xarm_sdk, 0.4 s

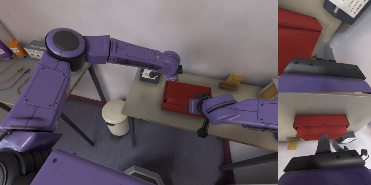R 461 -107 144, 57 14 -81, -27 96 -2, 0. L 633 -10 117, 56 -20 -80, 81 30 50, 4. Base. Camera 119 23 618, 56 18 -81, 30 -95 0
right.set_servo_cartesian([461.2, -106.7, 144.4, -178.5, 35.9, -163.2])
right.set_gripper_position(0)
left.set_servo_cartesian([633.2, -9.8, 117.5, 148.1, 19.6, 98.5])
left.set_gripper_position(36)
base.move(0.0, 0.0, 0.0)

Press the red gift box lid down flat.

right.set_servo_cartesian([482.0, -105.7, 147.3, -177.2, 24.3, -147.8])
left.set_servo_cartesian([605.1, 44.9, 105.2, 128.4, 11.1, 94.2])
left.set_gripper_position(156)
